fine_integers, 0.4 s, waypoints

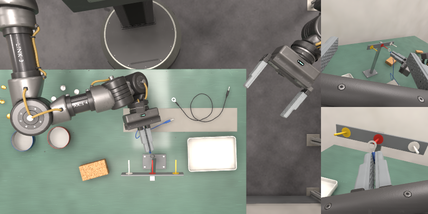R 605 -3 244, 100 8 -1, 8 -93 36, 5. L 500 321 429, 68 -73 -7, -73 -68 2, 110. Camera 470 57 1044, 1 0 -100, 16 99 0
60464,-293,24412,20499,4585,20580,466,50002,32129,42936,18083,-7605,16686,11000

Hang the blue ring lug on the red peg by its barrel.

61161,-408,24402,20519,4610,20565,0,49997,32135,42936,18081,-7608,16686,11000
